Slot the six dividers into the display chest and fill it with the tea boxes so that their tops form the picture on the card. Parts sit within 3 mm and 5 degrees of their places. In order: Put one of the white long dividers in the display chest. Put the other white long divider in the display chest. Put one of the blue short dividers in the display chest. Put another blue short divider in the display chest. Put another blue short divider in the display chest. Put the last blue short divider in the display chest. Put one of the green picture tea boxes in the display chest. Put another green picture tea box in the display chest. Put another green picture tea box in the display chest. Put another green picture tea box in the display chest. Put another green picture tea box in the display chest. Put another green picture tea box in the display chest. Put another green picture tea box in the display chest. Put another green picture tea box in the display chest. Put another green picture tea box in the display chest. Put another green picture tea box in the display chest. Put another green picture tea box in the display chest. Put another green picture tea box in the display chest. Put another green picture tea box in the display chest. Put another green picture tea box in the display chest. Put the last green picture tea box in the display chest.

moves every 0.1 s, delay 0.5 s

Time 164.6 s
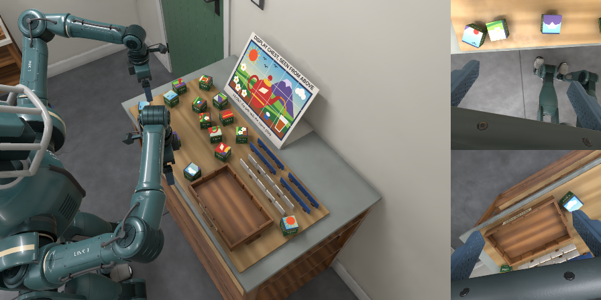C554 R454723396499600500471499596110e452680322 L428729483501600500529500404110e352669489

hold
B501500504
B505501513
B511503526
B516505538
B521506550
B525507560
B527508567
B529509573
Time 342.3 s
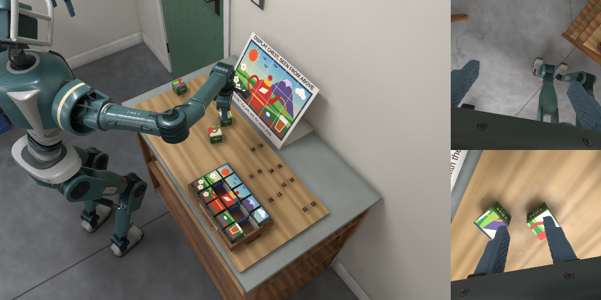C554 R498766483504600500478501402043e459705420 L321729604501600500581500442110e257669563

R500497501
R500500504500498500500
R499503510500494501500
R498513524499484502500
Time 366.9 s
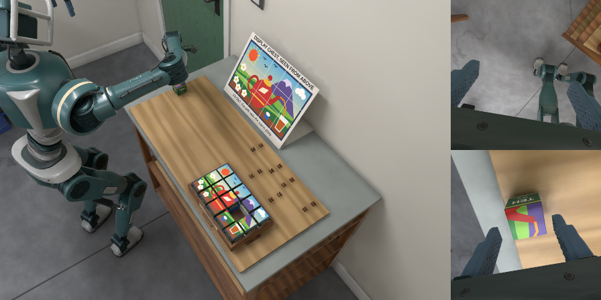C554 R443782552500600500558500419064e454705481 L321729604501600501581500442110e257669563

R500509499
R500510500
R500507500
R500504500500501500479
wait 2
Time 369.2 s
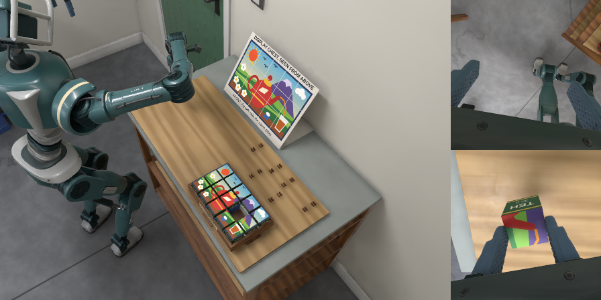C554 R454766526502600501576499435047e461698454 L321729604501600500581500442110e257669563

R523501442498484499500
R523501442498484499500
R523500442498484499500
R523500441498484498500
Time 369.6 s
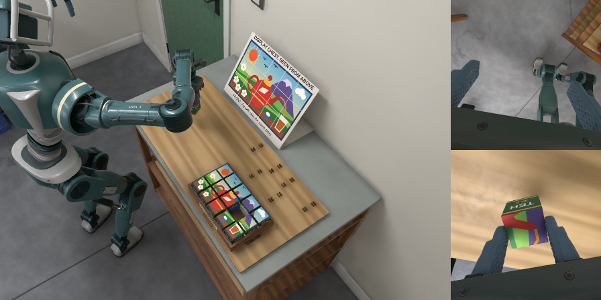C554 R464766500505600500589496455047e461703429 L321729604501600500581500442110e257669563

R523501441498484498500
R523501442497484498500e471525471
R524500442497484499500e473523477
R524500442497484499500e475519481
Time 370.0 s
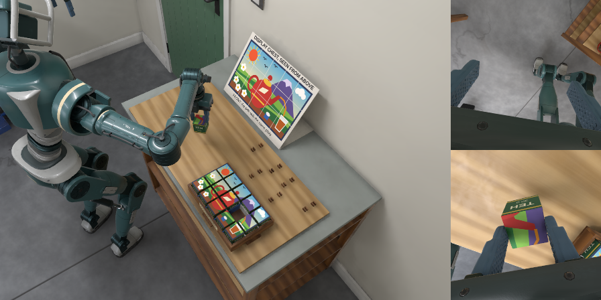C554 R474766475506600499597494478047e453713406 L321729604501600500581499442110e257669563

R523501442497484499500
R523501441497484498500e479502484
R524500441498485498500
R524500441497485498500
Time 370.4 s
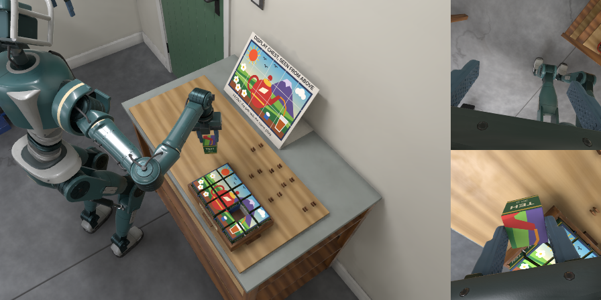C554 R484766450510600499600491502047e440724390 L321729604501600500581500442110e257669563

R524500442497484498500e490501494
R523502444497484499500e495500497
R521504449497486499500e498499499
R516504460497490499500
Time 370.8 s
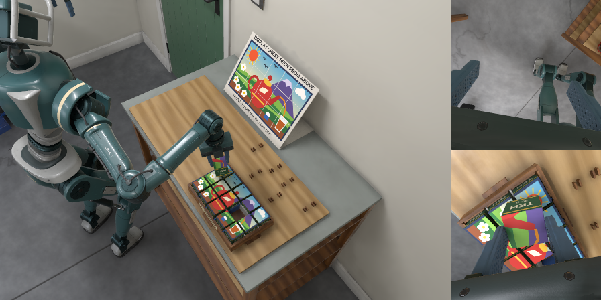C554 R493766425512599498596489526047e430730382 L321729604501600500581500442110e257669563

R511504473498493499500
R507503487499496499500
R503502496
hold
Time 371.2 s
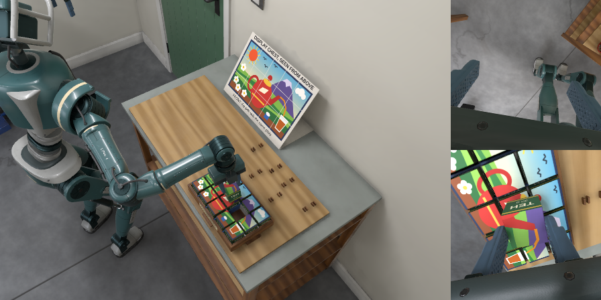C554 R503767401514599498587489548047e426729380 L321729604501600501581500442110e257669563

hold
hold
R500505500
R500510500
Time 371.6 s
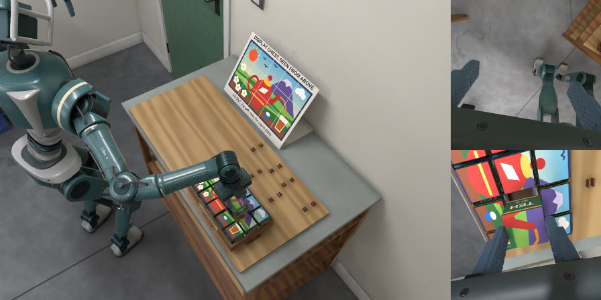C554 R507768391515599497582489556047e426728380 L321729604501600501581500442110e257669563

R500513500
R501513500
R500512500
R500509500
R497505501
